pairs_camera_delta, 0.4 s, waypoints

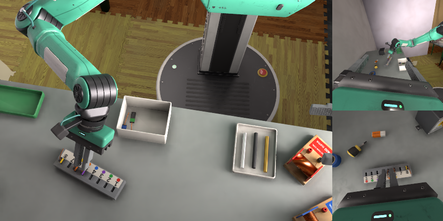R -204 127 858, -27 81 53, -88 -42 20, 11. L 278 39 626, -99 -7 11, 13 -68 72, 110. Camera 903, 0 -43 -90

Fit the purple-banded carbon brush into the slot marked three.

R: position x=+0 y=+16 z=+33 | L: position x=+0 y=+0 z=+0 rotation rx=+0.0 ry=-0.1 rz=+0.0
